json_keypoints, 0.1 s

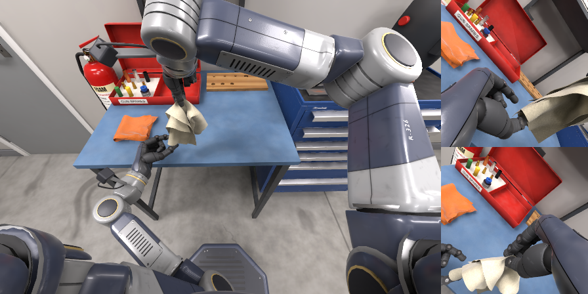R 470 107 1081, 8 2 -100, 96 28 8, 0, tips 14 37 125, 23 47 125, 5 47 124, -10 43 56, -22 42 51. L 439 156 943, 57 -82 -1, -82 -57 0, 13, tips 15 -27 125, 15 -66 125, 7 -43 74, -10 -40 66, -22 -39 60. Base. Head 0 52. Camera 108 0 1340, 61 0 -79, 0 -100 0
{"right": {"points": [460.5, 104.6, 1200.5, 460.6, 104.5, 1080.1, 479.7, 110.0, 1081.7], "thumb": [14.0, 37.2, 125.1], "index": [23.2, 47.2, 124.7], "middle": [5.1, 47.5, 124.3], "ring": [-10.2, 43.1, 56.1], "little": [-21.9, 41.9, 50.9]}, "left": {"points": [370.2, 254.7, 944.1, 425.3, 146.8, 943.3, 452.2, 165.6, 943.3], "thumb": [15.3, -26.8, 124.6], "index": [15.1, -65.7, 125.0], "middle": [6.6, -43.4, 74.1], "ring": [-9.9, -40.3, 66.1], "little": [-21.6, -38.9, 59.9]}, "base": [0.0, 0.0, 0.000], "head": [-0.001, 0.907]}

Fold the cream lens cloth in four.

{"right": {"points": [460.6, 104.8, 1200.5, 460.7, 104.6, 1080.0, 479.8, 110.2, 1081.7], "thumb": [18.2, 69.3, 109.9], "index": [18.8, 33.3, 118.4], "middle": [4.7, 36.3, 117.4], "ring": [-10.7, 42.7, 55.6], "little": [-21.3, 41.1, 51.5]}, "left": {"points": [370.4, 254.9, 944.3, 428.5, 149.2, 943.4, 449.0, 163.5, 943.3], "thumb": [15.3, -33.8, 124.6], "index": [15.0, -62.7, 126.0], "middle": [6.5, -43.2, 73.3], "little": [-21.4, -38.9, 60.0]}}
